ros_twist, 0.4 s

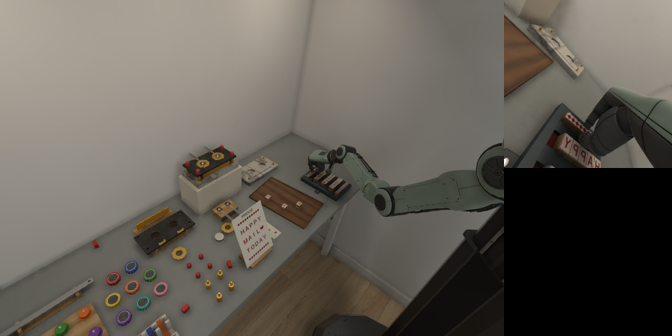R 264 -706 45, -9 -25 -97, 68 -72 12, 0, tips 20 42 148, 22 67 150, 8 54 76, -13 51 67. Base. Camera 643 426 931, -3 -79 -62, -100 0 5

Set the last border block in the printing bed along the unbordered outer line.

twist: {linear: {x: 0.000, y: -0.001, z: -0.004}, angular: {x: 0.00, y: 0.00, z: 0.00}}
gripper: {position: 0.003}
thumb: {thumb_x: -0.003, thumb_y: -0.024, thumb_z: 0.006}
index: {index_x: -0.003, index_y: 0.023, index_z: 0.006}
middle: {middle_x: 0.000, middle_y: 0.000, middle_z: 0.000}
ring: {ring_x: 0.000, ring_y: 0.000, ring_z: 0.000}
cmd_vel: {linear: {x: 0.000, y: 0.000}, angular: {z: 0.000}}
